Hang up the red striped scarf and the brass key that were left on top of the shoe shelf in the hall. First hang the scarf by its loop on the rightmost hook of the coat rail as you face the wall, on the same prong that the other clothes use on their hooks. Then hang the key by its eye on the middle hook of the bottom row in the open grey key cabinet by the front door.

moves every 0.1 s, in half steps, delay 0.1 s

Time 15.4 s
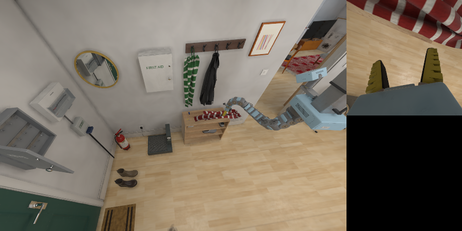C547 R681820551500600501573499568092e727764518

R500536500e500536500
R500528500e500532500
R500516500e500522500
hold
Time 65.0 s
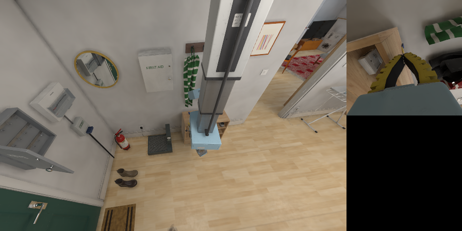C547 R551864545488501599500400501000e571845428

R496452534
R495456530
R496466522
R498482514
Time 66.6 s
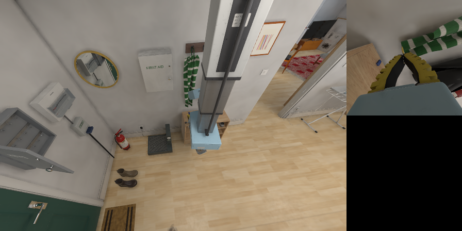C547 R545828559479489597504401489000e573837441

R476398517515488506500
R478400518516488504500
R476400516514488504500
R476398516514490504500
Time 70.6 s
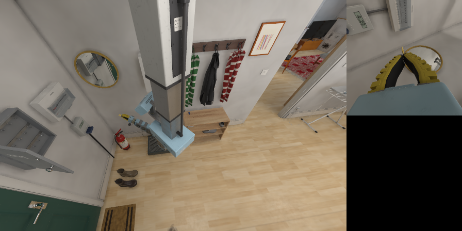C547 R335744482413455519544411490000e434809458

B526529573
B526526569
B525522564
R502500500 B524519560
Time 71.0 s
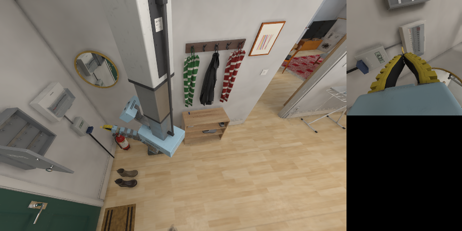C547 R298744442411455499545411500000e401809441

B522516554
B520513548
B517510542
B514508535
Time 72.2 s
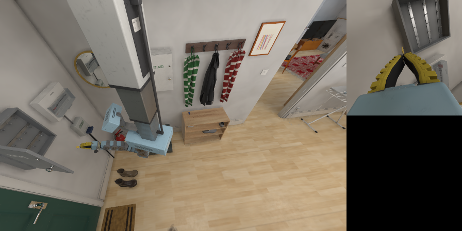C547 R269744391414456474543410512000e368809418

hold
R492488495
R483470490
R468446480500502502500
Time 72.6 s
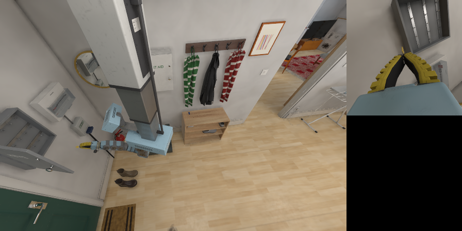C547 R268742390414455474543410512000e367808418

R459426473500504502500
R453416469498504502500
R451414469498504502500
R449410468500506500500
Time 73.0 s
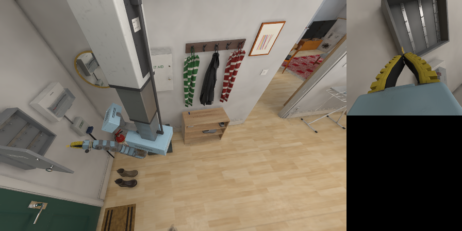C547 R257724383415453476545412512000e347799404

R451408467
R454410465498504502500
R453412467498504502500e436428441
R451418469498504502500e440428443
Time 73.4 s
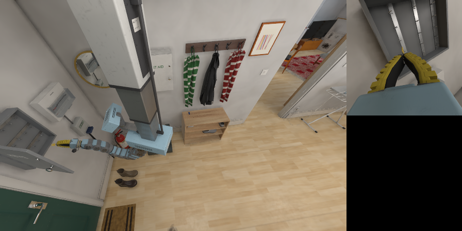C547 R247707377415452478546412512000e335787396

R453426473500504502500
R458454481500504500500
R465482488
R475498493
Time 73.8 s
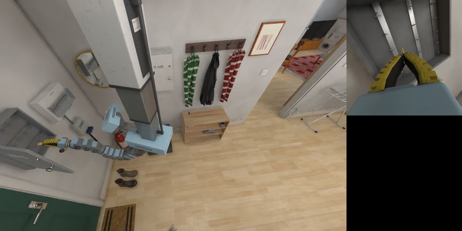C547 R235694371415452480547413511000e322772387

R482504496
hold
R500500502
hold
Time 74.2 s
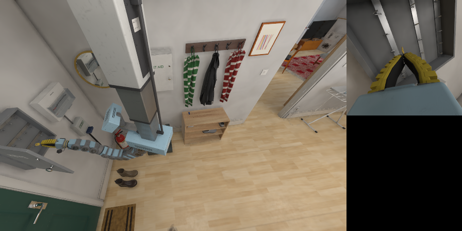C547 R233694371415452480547412511000e322772386

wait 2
R498502500
R494504499
R490506497
R486508496
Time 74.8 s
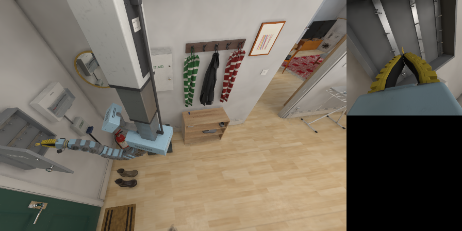C547 R232695371415452480547412511000e321772386

R484510498
R482512500
R484512498
R488510497
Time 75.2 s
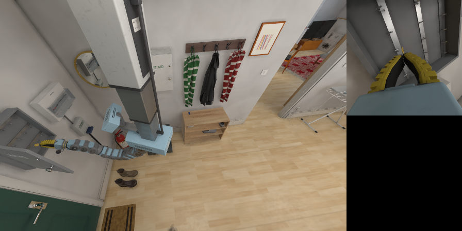C547 R228697371415452480547412511000e320772386

R490508497
R492506499
R492506499
R492506499
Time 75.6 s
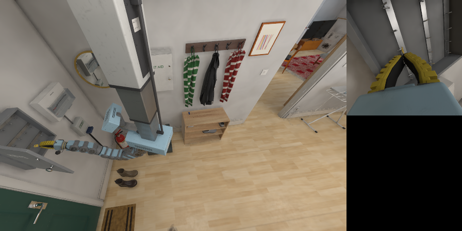C547 R226699370415452480547412511000e319773386

R494506499
R496504500
hold
hold
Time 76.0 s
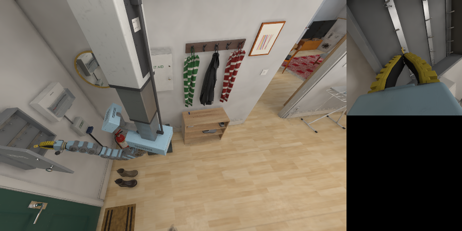C547 R225700370415452480547412511000e319773386

hold
R500500500500500500510
hold
hold
hold
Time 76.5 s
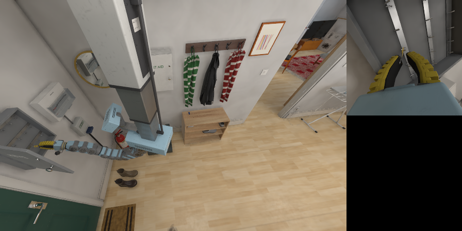C547 R225700370415452480547412511017e319773386

R502500500
R506502501
R512504503
R520504504
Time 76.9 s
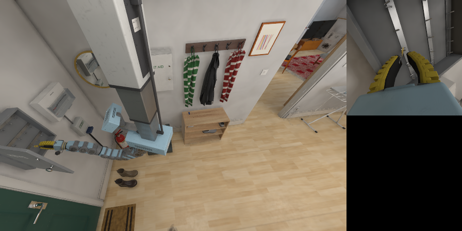C547 R226700370415452480547412511017e320773386

R528504503
R534506504
R546510505500500500509
R566512507
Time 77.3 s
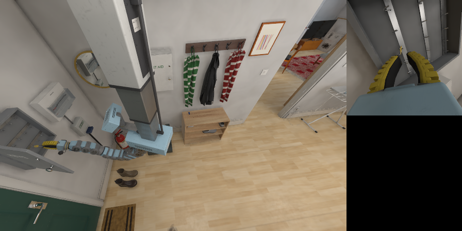C547 R233702371414452481547412511018e325778387

R585512511500498502513e548540503
R593518512
R593516512500498502509
R589516510
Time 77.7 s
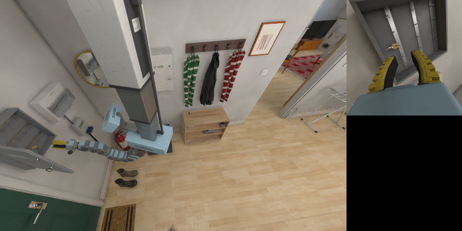C547 R250704373415452481547412511038e334785387

R576510508502500502503
R550506503
R524502501500498500500
R510500501
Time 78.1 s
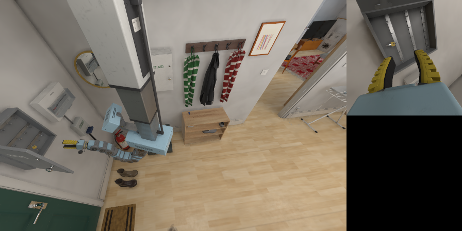C547 R266707375414452481547412510051e344791388

hold
hold
hold
hold
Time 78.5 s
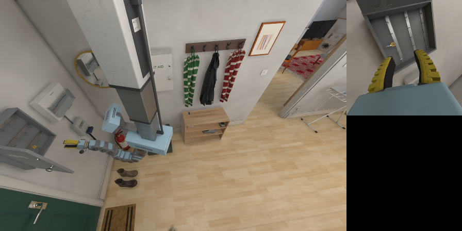C547 R267708375415452480547412511051e344792388

hold
hold
hold
hold
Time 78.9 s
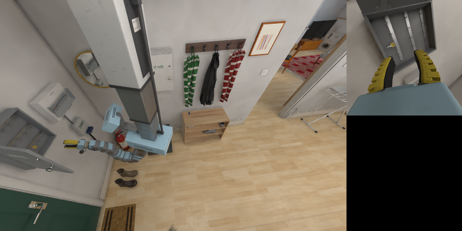C547 R267707375415452480547412511051e344792388

hold
hold
hold
hold
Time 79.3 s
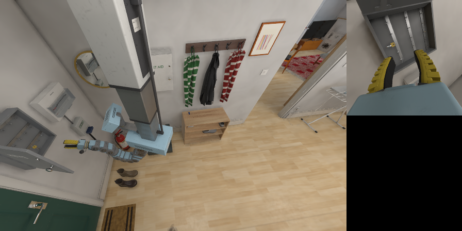C547 R267707375415452480547412511051e344792388

hold
hold
hold
hold
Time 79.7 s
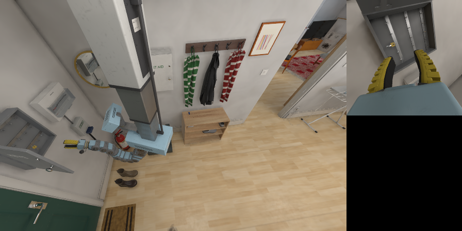C547 R267707375415452480547412511051e344792388

hold
hold
hold
hold
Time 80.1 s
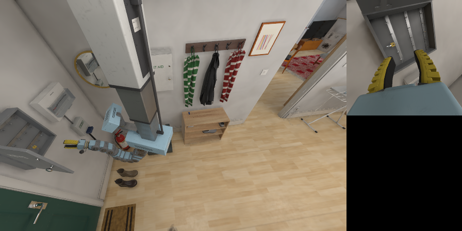C547 R267707375415452480547412511051e344792388

hold
hold
hold
hold
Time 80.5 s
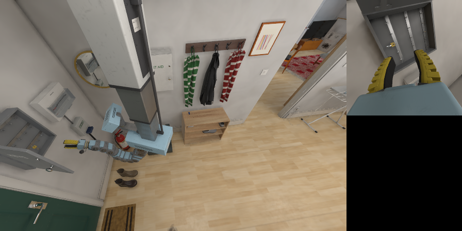C547 R267707375415452480547412511051e344792388

hold
hold
hold
hold
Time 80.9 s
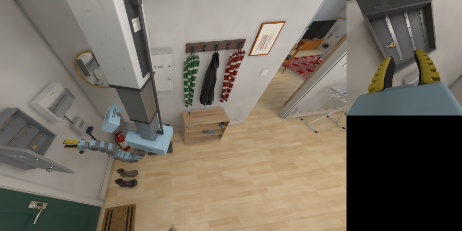C547 R267707375415452480547412511051e344792388

done
